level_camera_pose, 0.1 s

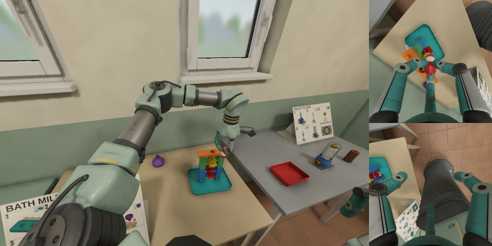R 303 277 69, 1 100 2, -38 2 -92, 104, tips 0 -60 147, 52 30 146, -52 30 147. L 186 394 437, 0 100 0, 12 0 -99, 13, tips 0 14 146, 13 -7 146, -13 -8 146. Base. Head 41 30. Camera 686, 0 50 87, 100 0 0
R576569267501600502462502408104t500500500i500500500m500500500 L547599359500600500512500401013t500500500i500500500m500500500 B500500500 E500500

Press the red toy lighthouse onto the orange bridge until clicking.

Rt500499500 L550590369500600500514500401000t500481489i477514484m523515484
